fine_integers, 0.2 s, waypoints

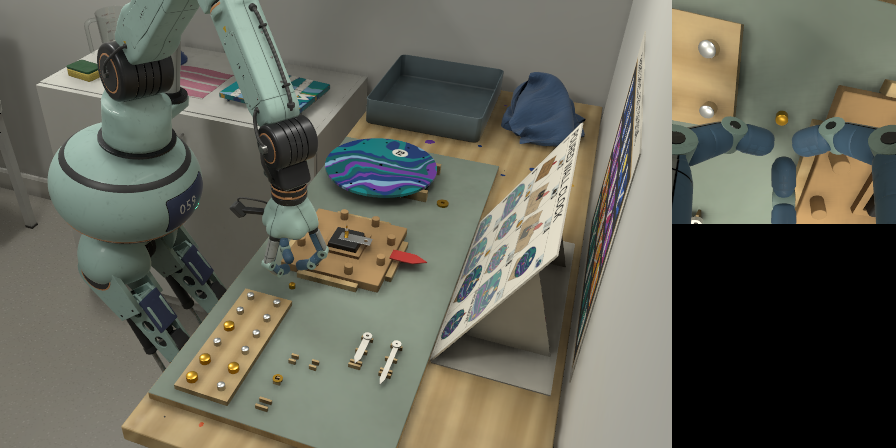R 416 -237 59, 1 0 -100, 31 95 0, 15, tips 0 -16 132, 13 8 132, -13 7 132. Base. Camera 816 -1112 836, -28 77 -58, 94 35 2
41637,-23669,5931,4975,30930,20,1517,0,-1639,13231,1326,761,13197,-1314,741,13201,0,0,0

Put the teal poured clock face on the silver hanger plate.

41511,-23963,5849,5062,30911,-42,1666,0,-1620,13274,1478,823,13268,-1405,835,13195,2,-23,-1
